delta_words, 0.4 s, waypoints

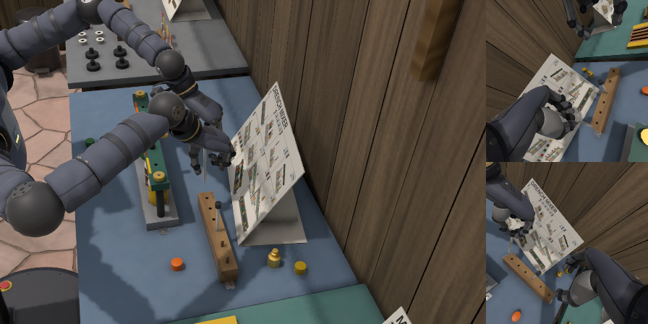R -33 812 946, 0 100 0, 89 0 46, 40, tips 15 19 125, 24 74 125, 7 74 126, -10 40 66, -21 40 59. L -53 882 1131, 0 100 0, -93 0 38, 9, tips 15 -33 124, 25 -57 126, 6 -57 125, -10 -40 61, -21 -40 55. Base. Camera 1129, 3 64 77, 100 -5 0

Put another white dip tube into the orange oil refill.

R right 22 down 91 away 45 tipaway 0 close 1t500500500i500500500m500500500r500500500l500500499 L left 60 up 61 away 78 cw 1 close 9t501489497i498507498m500505498r500499497l500499498 B500500500
